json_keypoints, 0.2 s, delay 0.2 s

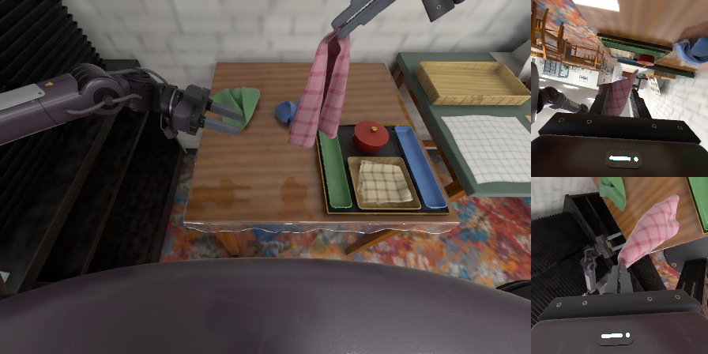R 428 -102 1111, 13 65 -75, -45 -64 -63, 2. L 470 69 892, -14 -94 -30, 99 -10 -13, 40. Base. Head 0 60. Camera 121 0 1248, 50 0 -87, 0 -100 0
{"right": {"points": [412.7, -180.1, 1201.5, 433.2, -95.3, 1118.3, 423.3, -109.4, 1104.5]}, "left": {"points": [486.2, 182.4, 927.7, 499.4, 66.1, 887.9, 440.2, 72.2, 895.8]}, "base": [0.0, 0.0, 0.000], "head": [0.000, 1.046]}

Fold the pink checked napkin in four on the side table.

{"right": {"points": [424.1, -177.5, 1201.9, 438.5, -93.0, 1117.2, 434.3, -110.5, 1102.2]}, "base": [0.0, -0.1, 0.000]}
